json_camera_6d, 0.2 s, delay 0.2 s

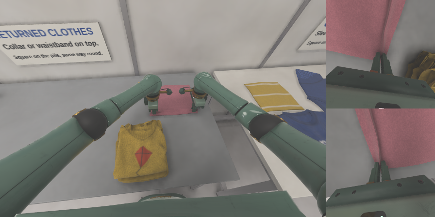R 177 3 711, 0 61 80, -8 -79 60, 7. L -51 17 700, 0 61 80, 7 79 -60, 6. Base. Head -4 52. Camera 584, 0 -61 -79
{"right": {"position": [0.177, 0.003, 0.711], "rotation": [-0.997, 0.061, -0.046, -0.076, -0.793, 0.604], "gripper": 0.007}, "left": {"position": [-0.051, 0.017, 0.700], "rotation": [0.998, -0.052, 0.042, 0.067, 0.794, -0.604], "gripper": 0.006}, "base": [0.000, 0.000, 0.000], "head": [-0.070, 0.907]}

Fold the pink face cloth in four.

{"right": {"position": [0.175, -0.029, 0.670], "rotation": [-0.998, 0.056, -0.039, -0.068, -0.821, 0.567], "gripper": 0.002}, "left": {"position": [-0.054, -0.013, 0.662], "rotation": [0.998, -0.046, 0.039, 0.060, 0.828, -0.558], "gripper": 0.008}, "base": [0.000, 0.000, 0.000], "head": [-0.070, 0.908]}
